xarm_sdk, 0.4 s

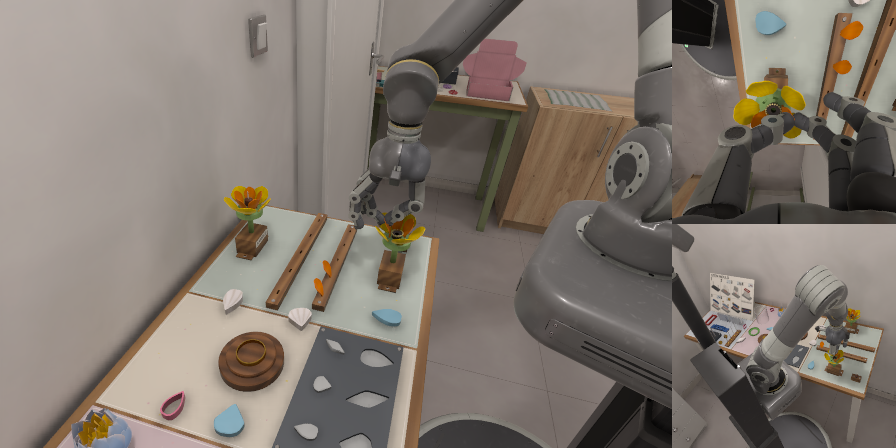R 440 -29 157, 0 0 -100, 94 35 0, 0, tips 0 2 170, 30 60 178, 0 21 176, -30 60 178. Camera 138 591 602, 48 -67 -57, -80 -60 5
arm.set_servo_cartesian([440.4, -29.3, 157.3, -180.0, 0.0, 110.7])
arm.set_gripper_position(0)
arm.move_thumb(0.0, 1.8, 169.9)
arm.move_index(30.3, 60.1, 178.2)
arm.move_middle(0.0, 20.7, 176.2)
arm.move_ring(-30.3, 60.2, 178.4)

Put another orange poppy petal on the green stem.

arm.set_servo_cartesian([440.2, -29.5, 152.4, -179.9, 0.0, 110.7])
arm.move_thumb(0.0, 10.0, 165.1)
arm.move_index(30.3, 59.7, 178.2)
arm.move_middle(0.0, 8.6, 172.2)
arm.move_ring(-30.3, 59.7, 178.4)
